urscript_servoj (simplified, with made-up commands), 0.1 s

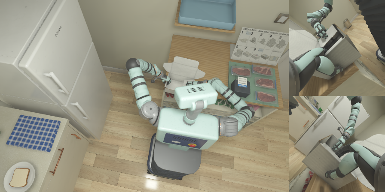R joints 42 49 -44 108 109 -53 -27, 422 -51 940, 5 39 -92, 11 92 39, 59, tips 13 3 104, 18 75 105, 3 75 105. L joints 104 54 -134 98 7 31 53, 447 143 900, 0 -12 -99, -2 99 -12, 3, tips 13 -30 104, 19 -45 105, 4 -47 105. Torso joints 279. Base. Camera -345 170 2250, 43 9 -90, 18 -98 -1
right: servoj([0.7250, 0.8466, -0.7683, 1.8928, 1.9057, -0.9314, -0.4736])
right: rq_move(67)
right: set_thumb([0.013, 0.003, 0.104])
right: set_index([0.018, 0.075, 0.105])
right: set_middle([0.003, 0.075, 0.105])
left: servoj([1.8213, 0.9458, -2.3387, 1.7168, 0.1288, 0.5403, 0.9257])
left: rq_move(244)
left: set_thumb([0.013, -0.030, 0.104])
left: set_index([0.019, -0.045, 0.105])
left: set_middle([0.004, -0.047, 0.105])
set_torso([0.279])
set_base([0.000, 0.000, 0.0000])

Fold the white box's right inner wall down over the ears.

right: servoj([0.8274, 0.8552, -0.8695, 1.8872, 1.8075, -1.0033, -0.3019])
right: rq_move(70)
right: set_middle([0.003, 0.074, 0.106])
left: servoj([1.8062, 0.9410, -2.3340, 1.7069, 0.1303, 0.5381, 0.9208])
left: rq_move(255)
left: set_thumb([0.019, -0.054, 0.093])
left: set_index([0.016, -0.028, 0.097])
left: set_middle([0.004, -0.035, 0.099])
set_base([0.000, 0.000, -0.0005])
